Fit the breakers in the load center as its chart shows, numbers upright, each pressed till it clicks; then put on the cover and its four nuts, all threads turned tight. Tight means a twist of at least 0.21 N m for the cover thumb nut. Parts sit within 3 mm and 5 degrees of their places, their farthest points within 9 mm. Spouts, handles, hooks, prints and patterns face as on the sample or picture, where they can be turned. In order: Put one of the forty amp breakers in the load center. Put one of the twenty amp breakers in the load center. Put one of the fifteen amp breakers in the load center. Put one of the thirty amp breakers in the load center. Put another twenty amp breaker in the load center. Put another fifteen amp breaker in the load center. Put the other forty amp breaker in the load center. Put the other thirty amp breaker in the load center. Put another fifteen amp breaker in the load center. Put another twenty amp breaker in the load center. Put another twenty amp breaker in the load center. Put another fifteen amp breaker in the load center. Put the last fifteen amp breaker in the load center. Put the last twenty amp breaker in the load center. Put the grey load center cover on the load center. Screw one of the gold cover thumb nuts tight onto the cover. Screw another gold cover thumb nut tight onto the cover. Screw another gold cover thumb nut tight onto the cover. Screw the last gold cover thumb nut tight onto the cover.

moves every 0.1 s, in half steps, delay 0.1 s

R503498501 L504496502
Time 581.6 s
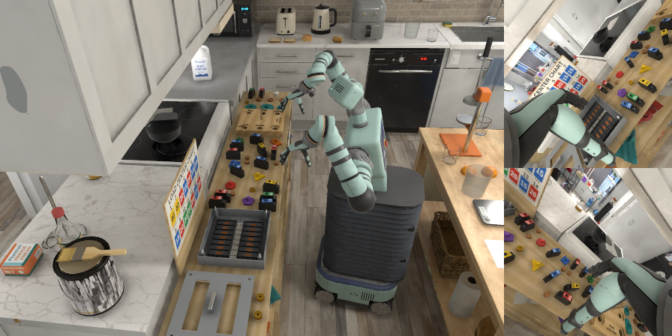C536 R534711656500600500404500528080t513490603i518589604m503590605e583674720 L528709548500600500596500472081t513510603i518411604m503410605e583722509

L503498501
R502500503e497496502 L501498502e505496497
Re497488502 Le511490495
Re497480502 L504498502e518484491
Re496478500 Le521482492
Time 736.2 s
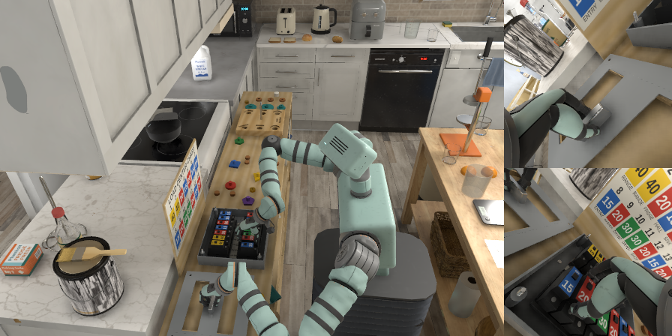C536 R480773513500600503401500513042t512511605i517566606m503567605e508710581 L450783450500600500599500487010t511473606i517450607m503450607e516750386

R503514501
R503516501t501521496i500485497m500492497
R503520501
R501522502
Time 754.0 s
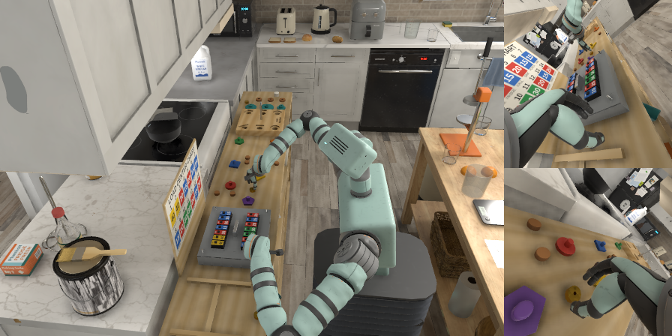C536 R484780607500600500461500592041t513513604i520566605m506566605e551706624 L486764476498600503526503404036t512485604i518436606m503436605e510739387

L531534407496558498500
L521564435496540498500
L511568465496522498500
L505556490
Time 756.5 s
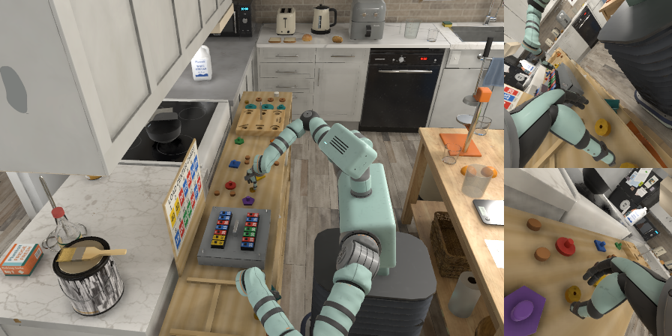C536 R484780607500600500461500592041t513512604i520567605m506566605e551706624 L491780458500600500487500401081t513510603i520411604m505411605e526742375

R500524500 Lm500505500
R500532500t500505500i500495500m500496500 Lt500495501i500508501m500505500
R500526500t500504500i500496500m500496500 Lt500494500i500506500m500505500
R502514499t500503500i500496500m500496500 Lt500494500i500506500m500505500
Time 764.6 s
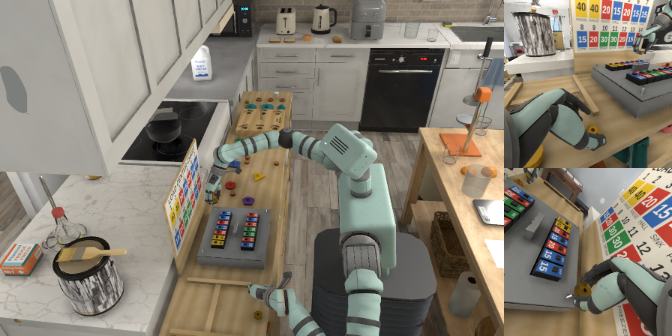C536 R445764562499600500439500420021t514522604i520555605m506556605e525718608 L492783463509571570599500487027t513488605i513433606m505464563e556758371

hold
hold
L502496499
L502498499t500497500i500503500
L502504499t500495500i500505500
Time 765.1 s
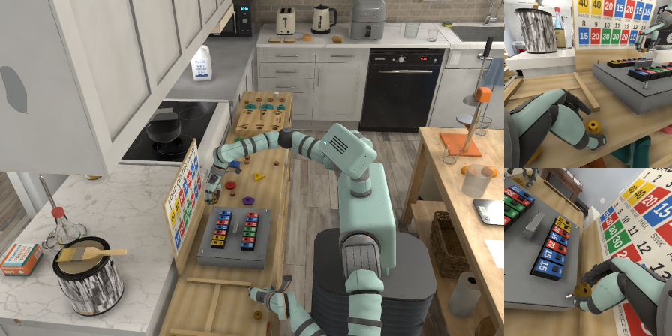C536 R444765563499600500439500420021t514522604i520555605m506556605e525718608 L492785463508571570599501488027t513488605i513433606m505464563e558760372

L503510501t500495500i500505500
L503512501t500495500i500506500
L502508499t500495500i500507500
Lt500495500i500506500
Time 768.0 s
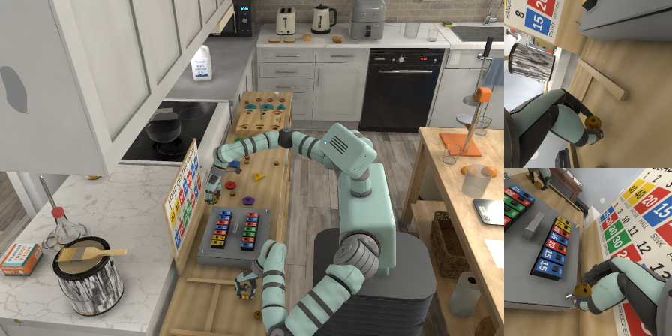C536 R445765563499600500439500420021t514522604i520555605m506556605e526718608 L478784456495591458599500488014t513480604i513444605m505462553e508751396

L482500495450500508500e429402571
L487506494465498505500e455438557
L495514496481498503500e482480535
L501510497e495500515
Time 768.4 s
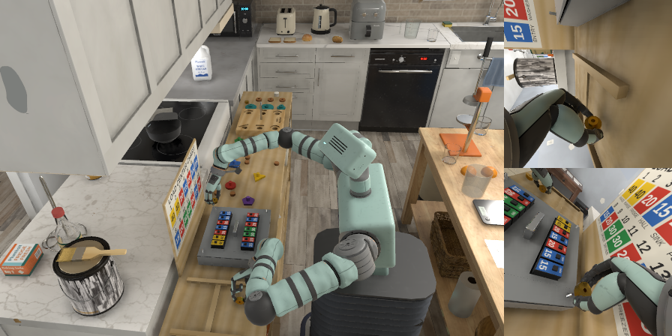C536 R444765563499600500439500420021t514522604i520555605m506556605e526718608 L473785454491572431599501488014t513480604i513444605m505462553e493732409

hold
L504498500
hold
hold
hold
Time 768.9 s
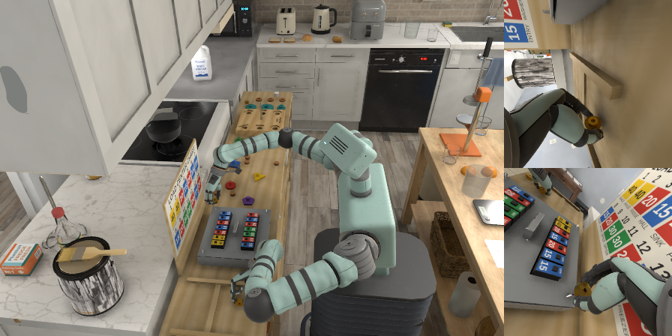C536 R445765563499600500439500420021t514522604i520555605m506556605e526718608 L473786454491571430599501488014t513480604i513444605m505462553e493731411

L504496500
hold
L504496500
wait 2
L503500501t501490498i501510498
Lt500496499i500503499
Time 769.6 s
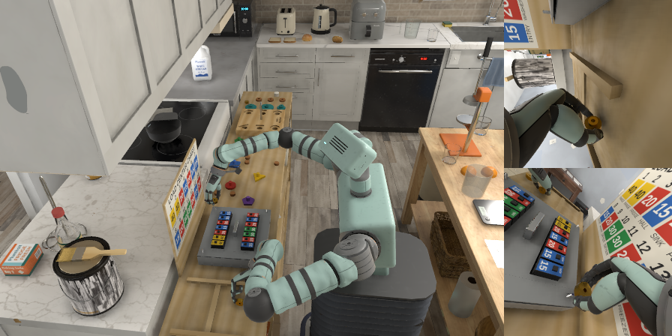C536 R445765563499600500439500420021t514522604i520555605m506556605e526718608 L474786454491571430599500488014t513480604i513444605m505462553e493731411

Lt500501500i500499500e498498504
Lt500501500i500499500
L504498500t500502500i500499500
Lt500502500i500498500
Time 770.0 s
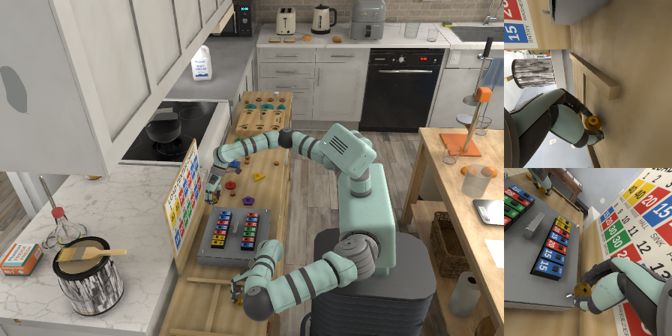C536 R445765563499600500439500420021t514522604i520555605m506556605e526718608 L473787454491571430599501488017t513482605i513442606m505462553e492731412

L503496498511500498500t500506500i500494500m500500501
L503494498526500496500t500506500i500492500m500501505
L503494493542500495500m500500505
L503494489551500494500t500502500m500500505
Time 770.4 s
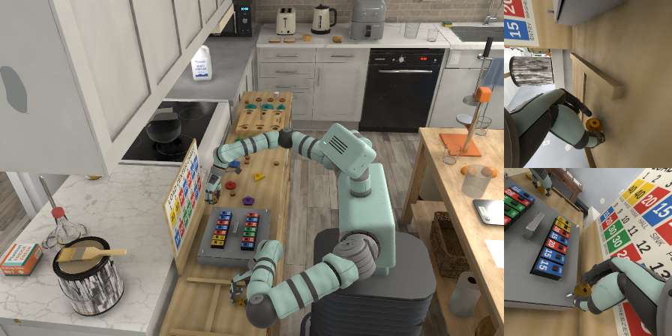C536 R444765563499600500439499420021t514522604i520555605m506556605e526718608 L474787454492575435599500488022t513485605i513439606m505462553e495735406

L501494487555500494500m500500505
L501494490558500494500
L500496493558502494500m500500503
L500496493560502493500
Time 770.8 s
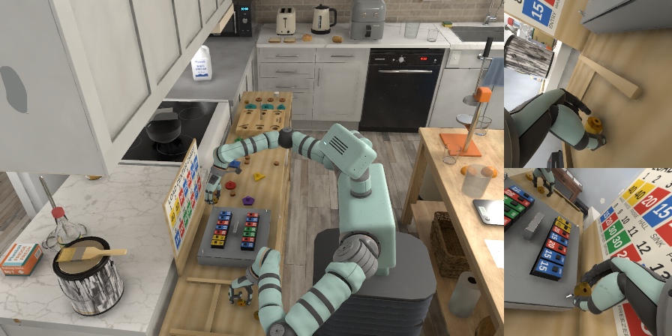C536 R445764563499600500439500420021t514522604i520555605m506556605e526718608 L474786453497597474599500488027t513488605i513434606m505463561e509738388

L502496492558500492500m500500501
L502498492558500492500
L501500490560500493500
L501500490558500492500e554470466
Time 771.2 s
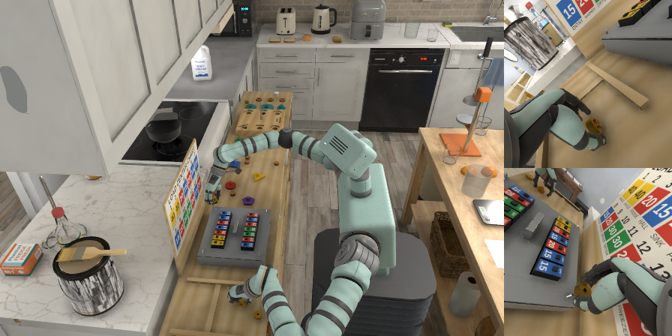C536 R445764563499600500439500420021t514522604i520555605m506556605e526718608 L474786453502599512599500487027t513488605i513434606m505463562e525732373

L502502492558500492500e541478479
Rt501517495 L501502494558500492500
L502500496548500493500
L501498497533498496500
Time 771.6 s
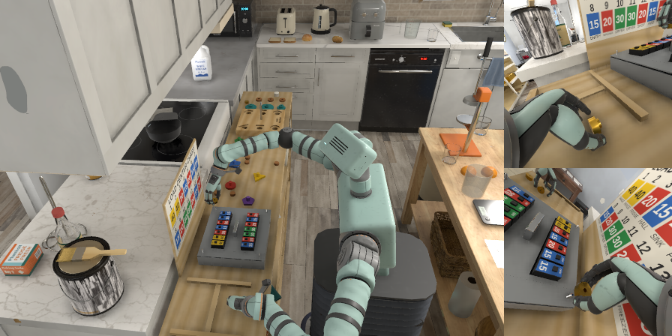C536 R445764563499600500439500420021t514522604i520555605m506556605e525718608 L473786452508581558599500487027t513488605i513434606m505463562e535727367

L502498499518498498500
L503498501506500498500
hold
hold
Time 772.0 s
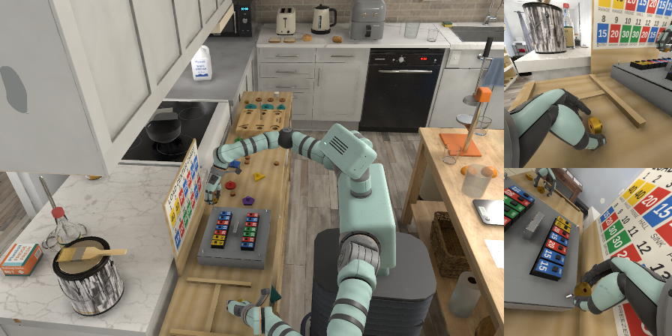C536 R445765563499600500439500420021t513522604i520555605m506556605e525718608 L473786452509571570599500487027t513488605i513434606m505463562e537727367

hold
hold
L508498502t500495500i500505500
L513498501
L510498501t500495500i500506500
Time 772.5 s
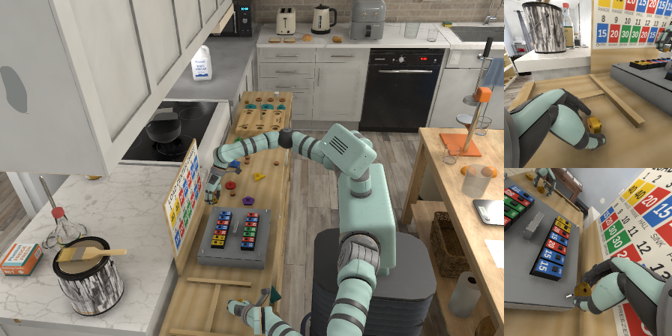C536 R444765563499600500439500420021t513522604i520555605m506556605e525718608 L474786452509571570599500487024t513486605i513436606m505463562e537727367

Lt500495500i500506500
Lt500496500i500506500
Lt500496500i500506500
Lt500496500i500506500
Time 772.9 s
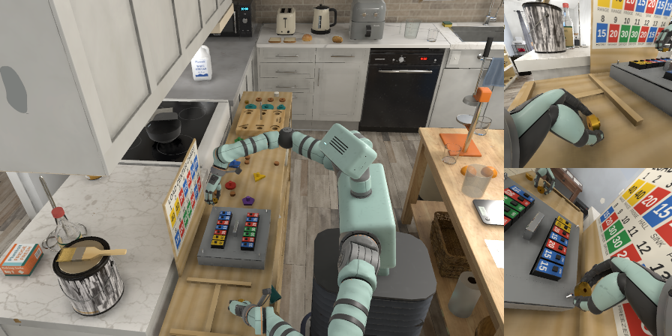C536 R445764563499600500439500420021t513522604i520555605m506556605e525718608 L475787452509571570599500487016t513481605i513443606m505463562e538727367

Lt500499499i500503499
Lt500494499i501507498m500500499
Lt501488497i502511496m500500497
Lt501485497i502513496
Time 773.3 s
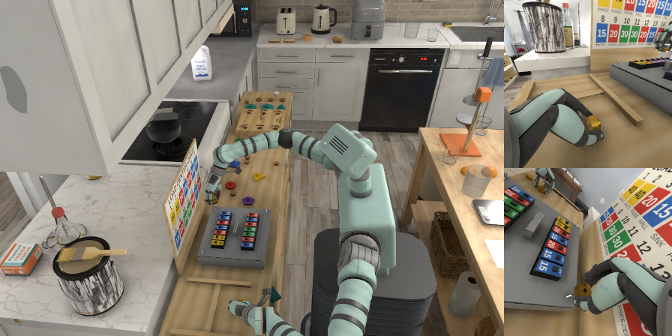C536 R445764563499600500439500420021t513522604i520555605m506556605e525718608 L475787452509571570599500487014t513481604i513445605m505463562e538727367

Lm500500497
Lt501485496i502513496m500500497
hold
L504494502m500500497
L504486502492500503500
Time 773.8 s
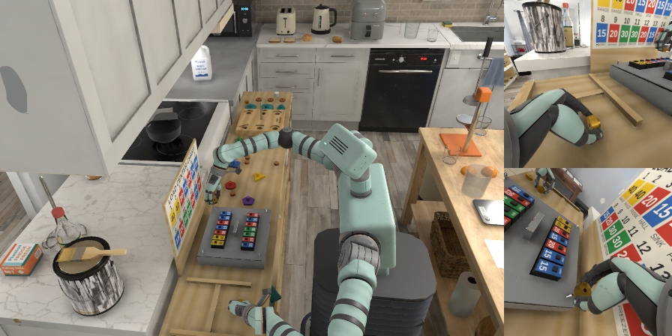C536 R445764563499600500439500420021t513522604i520555605m506556605e525718608 L475787452509571570599500487013t513479604i513445605m505463558e538727367

L504480502481500503500
L503484505464500504500t501487497m500500498
L503490508452500507500
L504492510446500508500
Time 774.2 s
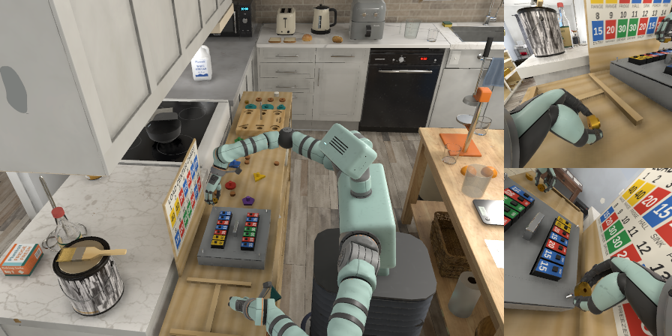C536 R445764563499600500439500420021t513522604i520555605m506556605e525718608 L475784452508581558599500487013t513479604i514445605m505463555e536726367

L503494508444500509500t502486496m500499498
L503496508443498507500
L504496507443498507500
L505496508443500507500
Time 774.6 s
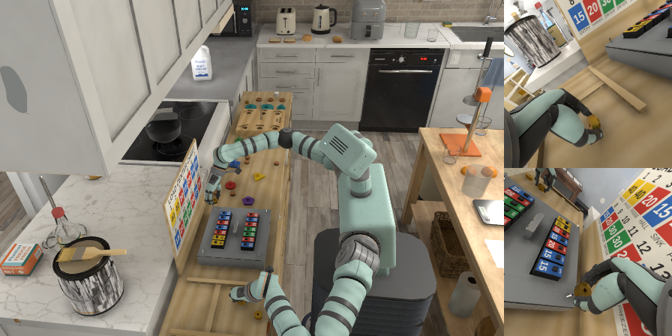C536 R444765563499600500439500420021t513522604i520555605m506556605e525718608 L475784453503597526599500488013t513479604i514445605m505462553e526730373

L503498508442500506500
L503498508442500506500
L504498510443500507500
L504500510443500507500
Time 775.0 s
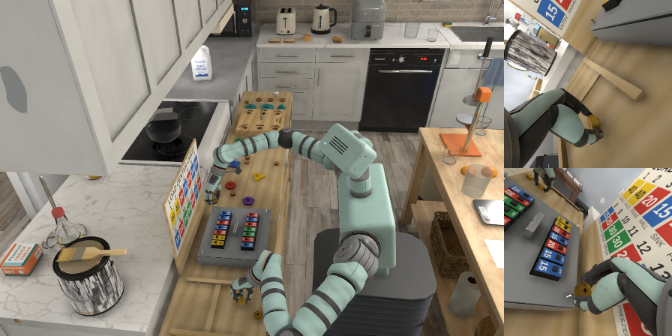C536 R444765563499600500439500420021t513522604i520555605m506556605e525718608 L475784453497597477599500488013t513479604i514445605m505462553e510737386

L504502510443500507500e434486587
L503504508448500507500e433448592
L503506505454500505500e440430592
L503512501472500504500
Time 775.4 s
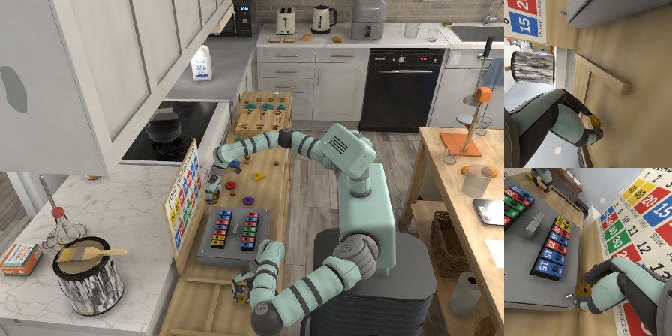C536 R444764563499600500439500420021t513522604i520555605m506556605e526718608 L475785454492580440599501487013t513479604i514445605m505462553e496733405

L503516501489500502500e488494529
L503512498
L503502498
hold
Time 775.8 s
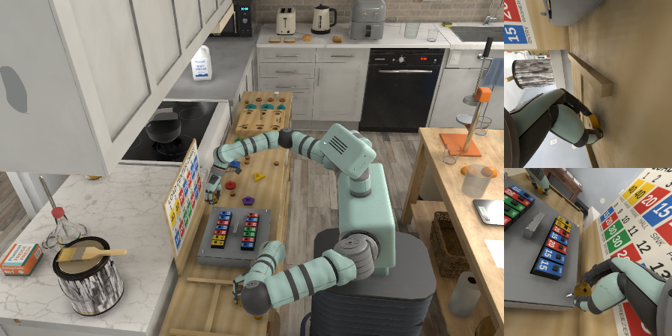C536 R445765563499600500439500420021t513522604i520555605m506556605e526718608 L475788454490571430599501487013t513479604i514445605m505462553e491727414

hold
Lt501490498i501510497
Lt500497499i500503499
Lt500501500i500499500
Lt500501500i500499500
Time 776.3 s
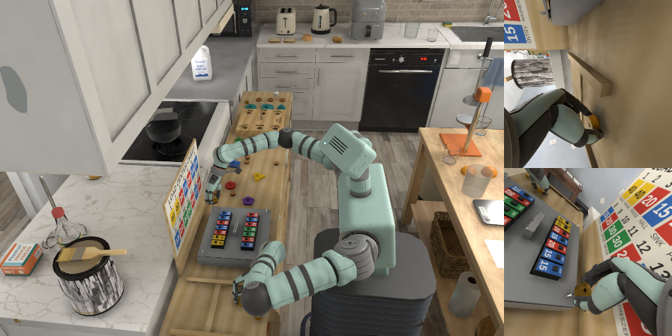C536 R445765563499600500439500420021t513522604i520555605m506556605e526718608 L475788454490571430599501487014t513480604i513445605m505462553e491727413

Lt500502500i500499500
Lt500502500i500498500
Lt500506500i500493500m500500501
Lt500507500i500491500m500501505
Lt500505500
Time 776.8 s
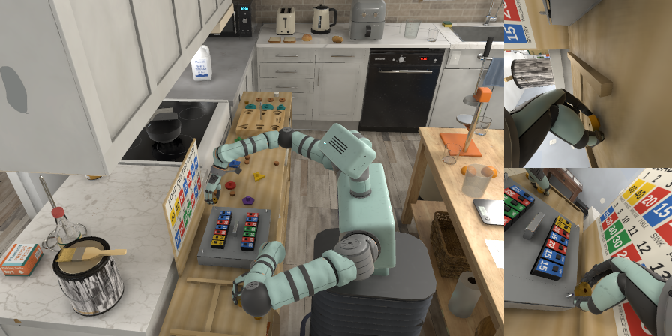C536 R445765563499600500439500420021t513522604i520555605m506556605e526718608 L475788454491571430599501487019t513483604i513441605m505462553e491728413

Lm500500505
Lm500500505
hold
Lm500501503
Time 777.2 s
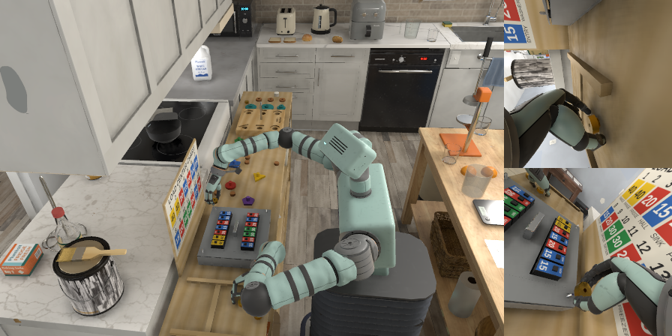C536 R445765563499600500439500420021t513522604i520555605m506556605e526718608 L475788454491571430599501487027t513488604i513434605m505463560e491728413

hold
Lm500500501
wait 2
L502488499509500499500e506496487
L502480496517500497500e511488472
L503476498521500496500
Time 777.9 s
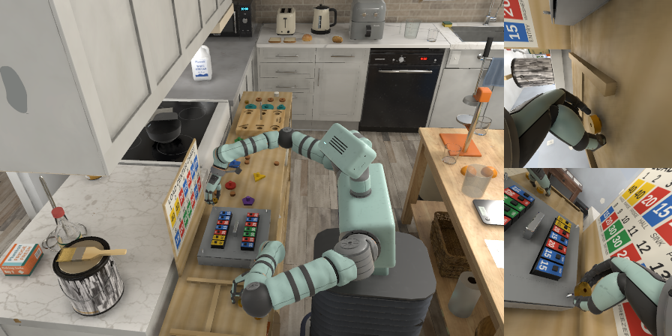C536 R444765563499600500439500420021t513522604i520555605m506556605e526718608 L475787454491574433599500487027t513488604i513434605m505463562e491727412

L503476498524500497500
L501478494531498497500
L501480494537498495500
L503482493542500495500e549510427
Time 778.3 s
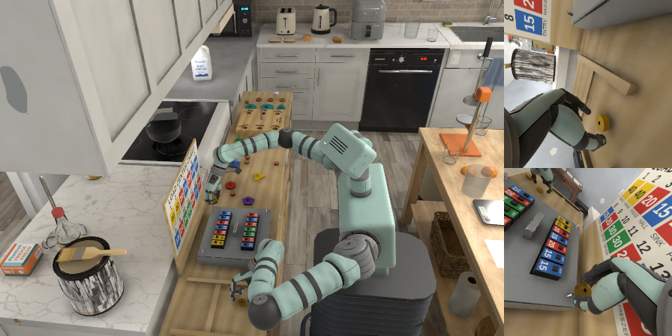C536 R444765563499600500439500420021t513522604i520555605m506556605e526718608 L475783454494587451599500488027t513488604i513434605m505463562e496725402

L504484491546502495500
L502486492548500493500
L500488493546500495500
L501490494537500495500
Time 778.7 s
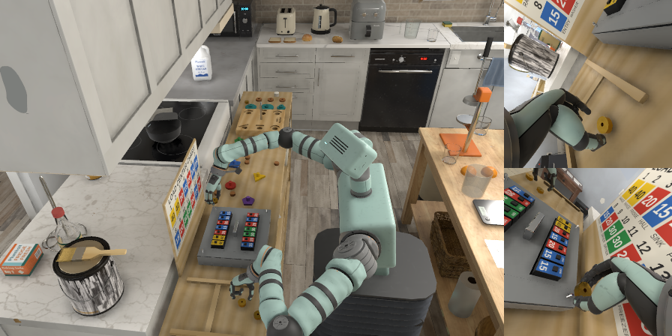C536 R445764563499600500439500420021t513522604i520555605m506556605e526717608 L475780453498599484599500488027t513488604i513434605m505463562e508725386

L502492496527500497500
L503496501513500499500
hold
hold
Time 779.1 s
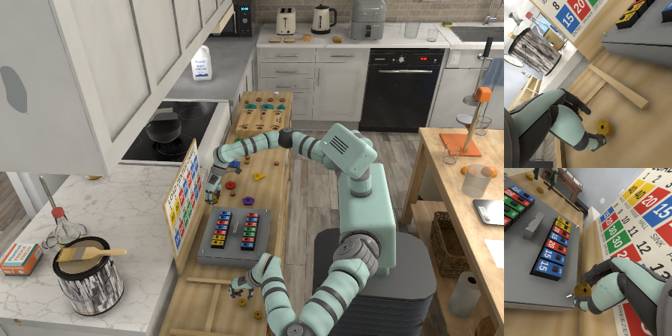C536 R445765563499600500439500420021t513522604i520555605m506556605e526718608 L475779453500600500599500487027t513488604i513434605m505463562e516722378

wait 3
Lt500502501i500496501m500500504
L502496499t500509501i502489501m499496519
Lt500516501i504482500m499477537
Lt500519498i505483498m499456537
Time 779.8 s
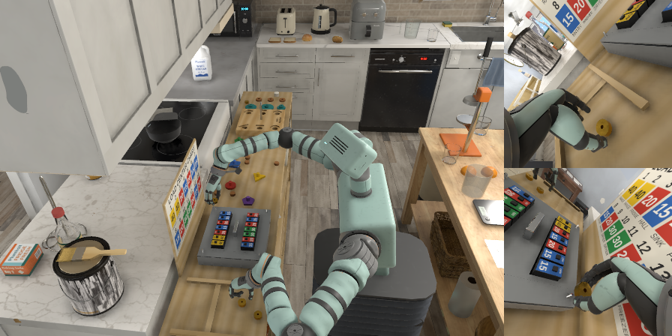C536 R445765563499600500439500420021t513522604i520555605m506556605e526718608 L475779453500600500599500488037t513493605i514426607m505463574e516722378

Li505488498m500453523
Lt500507498m502469506
Rt503517495i499490497m499492498 Lm501484500
hold
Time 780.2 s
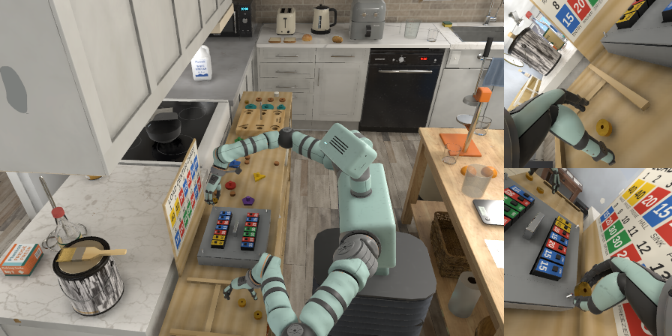C536 R445765563499600500439500420021t513522604i520555605m506556605e526718608 L475779453500600500599500488081t513510603i519413605m505415605e516722378

hold
hold
L503498501t500493501i500503501m500503500
R503496498 Lt500491501i500505501m500505500
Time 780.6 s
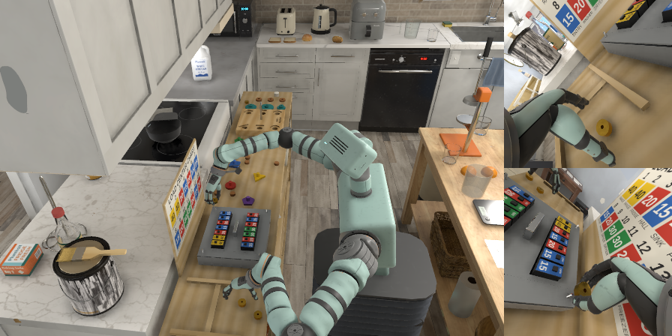C536 R445765563499600500439500420021t515522604i520555605m505555605e526718608 L475779453500600500599500488081t513510603i520412605m505411605e516722378

R503496498499500498500 Li500505500m500505500
Rt501518495m499493497 Lt500494500i501502500m500505500
Lt500495500i501499499m500505500
Lt500494500i501497498m500505500
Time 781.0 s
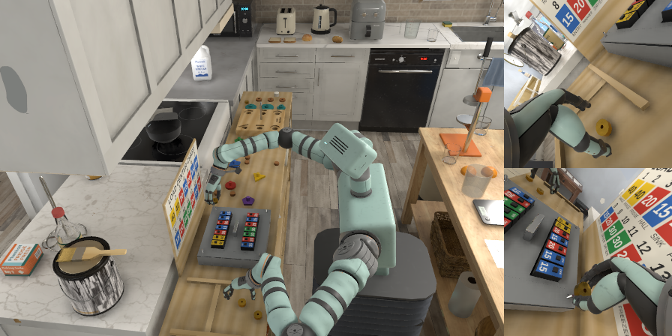C536 R445764562500600499439500420021t514522604i520555605m505555605e525718608 L475779453500600500599500488069t513500604i520420607m505417605e516722378

L504496500t500494500i500497498m500505500
Rt500512497i499493498m501497499 Lt500494500i500497498m500505500
Rt499512497 L503498501t500494500i500492498m500505500
Rm501496499 L503498501502500499500t500495500m500505500
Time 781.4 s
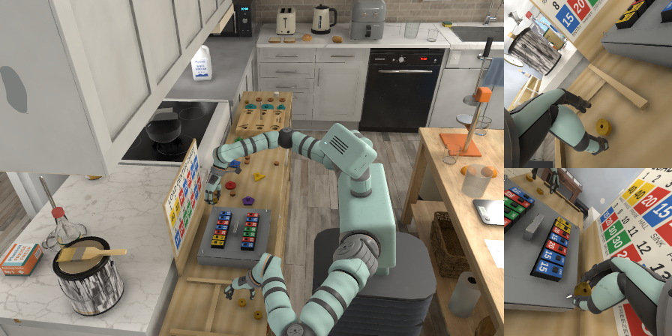C536 R445764562500600500439500420021t514522604i520555605m504555605e525718608 L475779453500600500599500488060t513494604i520421607m505422605e516722378

Rm500495498 L503498501t500496500m500505500
L503500501t500496500m500505500
Lt500496500m500505500
L503502501m501505500
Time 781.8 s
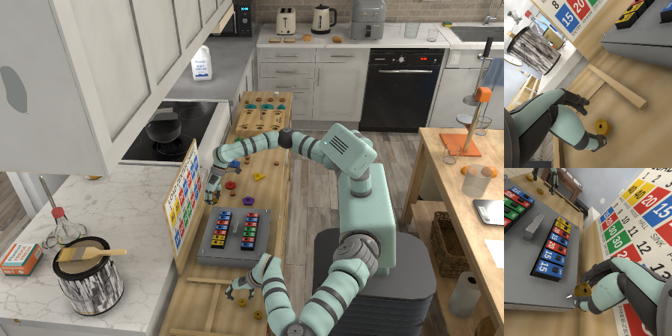C536 R445764562500600500439500420021t513522604i521555605m505556605e525718608 L476780453500600500599500488056t513489604i520413605m505428605e516722378

R503496501t502513497 L503506501t500497500m501505500
Rm500494498 L502510499t500497500m500505500
Rt502514496i499492498 L502514499m500505500
L503520501t500498500m500505500
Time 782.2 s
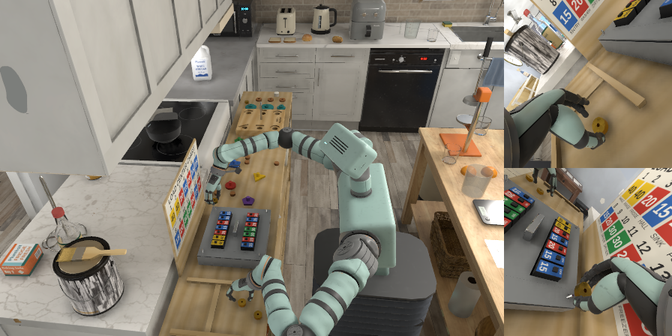C536 R445764562500600500439500420021t513522604i521555605m505556605e525717608 L476782453500600500599500488049t513485604i520413605m505435605e516724378

Rt501515496 L503522501t500498500m500505500
L502518499t500498500m500505500
L503510501t500498500m500505500
L503502501t500497500m500505500
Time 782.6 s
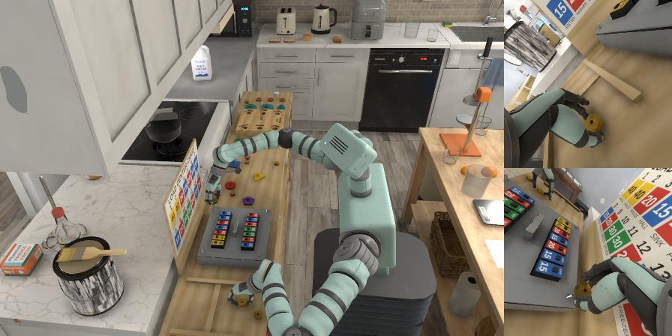C536 R445764562500600500439500420021t513522604i521555605m505556605e525717608 L476787453500600500599500488044t513483604i520413605m505440605e517727378

Lm500505500
Lt500497500m500505500
L501498502t500499499i500501500m500501499
L501494502t500492498i500504501m500503498
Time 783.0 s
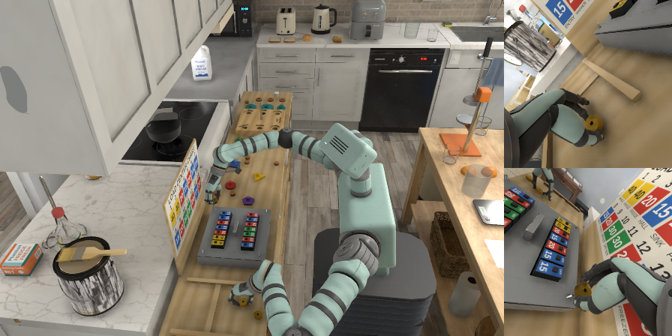C536 R445764563500600500439500420021t513522604i521555605m505556605e525717608 L476787453500600500599500488040t513482605i520413605m506445606e517727378

L502476499t501485496i500508502m499506497
L502452499t501484496i500508502m499508497
L503428501m499510497
L499414503t499488497i500504501m500511496
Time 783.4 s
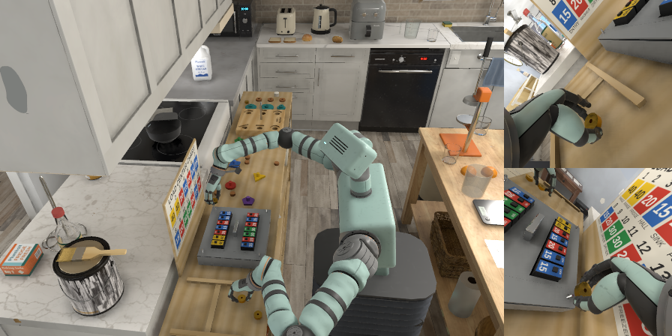C536 R445764562500600500439500420021t513522604i521555605m505556605e525717608 L476780453500600500599500488032t514477603i520421607m505444605e517724378

Rt502514496i498491497 L489416516500506500500m500512495
L475428535500512500500
L454456562500518500500
L436484583500524500500
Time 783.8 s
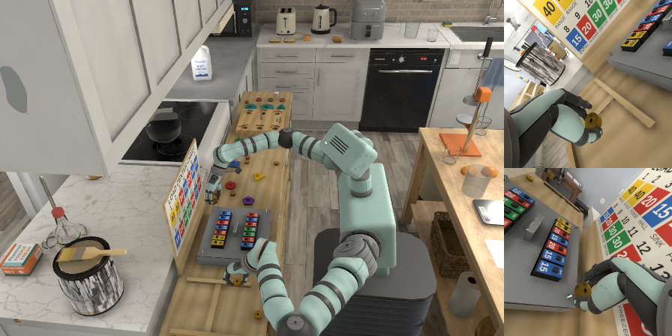C536 R445764562500600500439500420021t513522604i521555605m505556605e525717608 L473765457500600500599500483030t514477604i520424608m505444605e514716380

L430496591500528500500
L431498593501530502500
L433498592502528503500
L433498592502528503500
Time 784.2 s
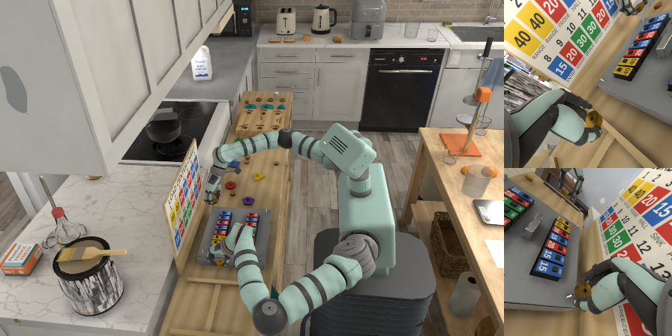C536 R444765563500600500439500420021t513522604i521555605m505556605e525717608 L455763479501600500592499461028t514475603i520424608m505446605e500722396

L433498589499528503500
L437500584499526503500
L450504567501520502500t497490497
L466506543502514503500
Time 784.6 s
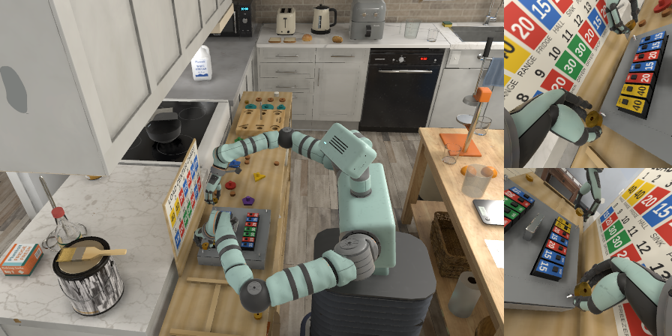C536 R445764563500600500439500420021t513522604i521555605m505556605e525717608 L441763498501600499582499443028t514475603i520424608m505446605e490726415

L484504520
hold
hold
hold
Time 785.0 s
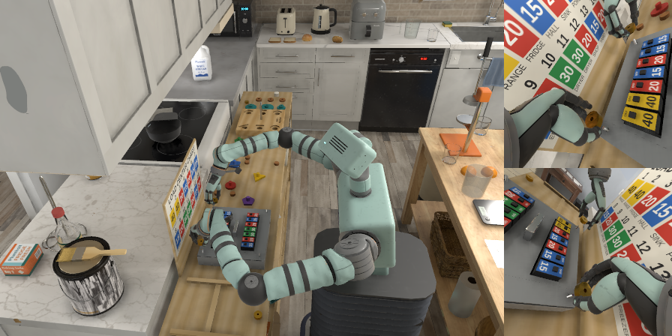C536 R445764563500600499439500420021t513522604i521555605m505556605e526717608 L437764502500600500580500440028t513475603i520424608m505446605e489728422

hold
hold
L501498497
L501498497
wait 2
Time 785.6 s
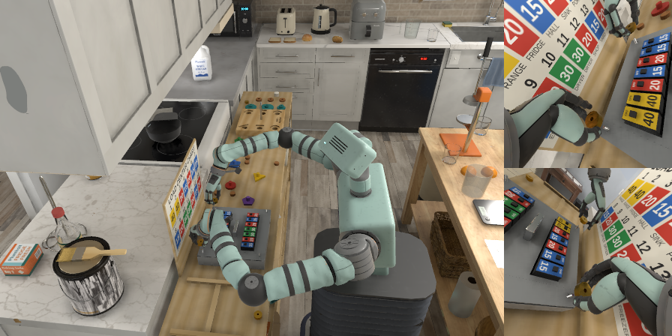C536 R445764563500600499439500420021t513522604i521555605m505556605e526717608 L437765502500600500580500440028t513475603i520424608m505446605e489728422

Li498496499m500511496
Li499507501
Li500510501
Li501510501
Li500510500
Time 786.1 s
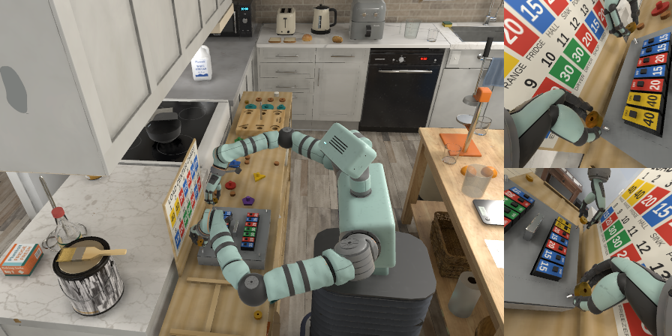C536 R445764563500600499439500420021t513522604i521555605m505556605e526717608 L437765502500600500580500440024t513475603i519431609m505446605e489728422

Li499510500
Li499509499
Li499507499
hold
